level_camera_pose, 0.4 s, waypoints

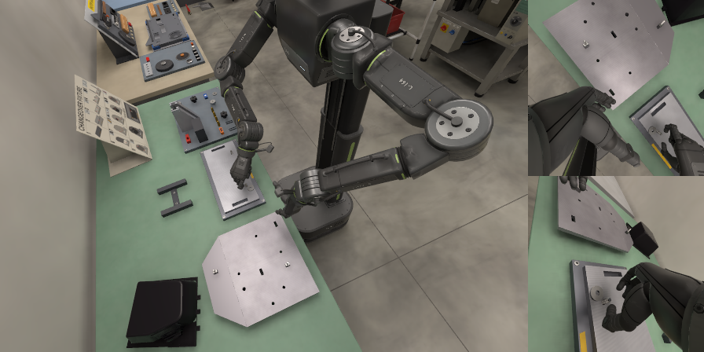R -153 766 509, -10 100 2, -40 -2 -92, 17, tips 14 19 91, 14 60 92, 6 37 62, -8 33 56, -18 33 50. L -31 680 384, -53 48 69, -4 -83 55, 81, tips 13 11 103, 17 -89 104, 3 -90 105, -11 -90 102, -24 -88 86. Base. Camera 1701, -9 82 57, 99 11 0
R462692377490600502460498408017t500500500i500500500m500500500r500500500l500500500 L492670346447548569496417555081t500500500i500500500m500500500r500500500l500500500 B500500500

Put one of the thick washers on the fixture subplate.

R466693375491600499514500401023t500496500i499505500m500500501 Lm500501500r500501500
